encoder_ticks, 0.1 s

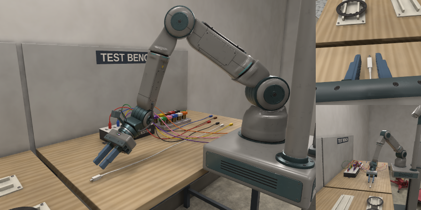R joints -42 47 -3 117 119 48 18, 397 466 54, 0 83 -56, 100 1 2, 29. Torso joints 560. Base. Camera -201 786 377, 70 -69 -20, -70 -71 -1
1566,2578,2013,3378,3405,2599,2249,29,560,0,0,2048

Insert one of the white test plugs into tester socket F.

1554,2612,2005,3359,3423,2610,2237,23,560,0,0,2048
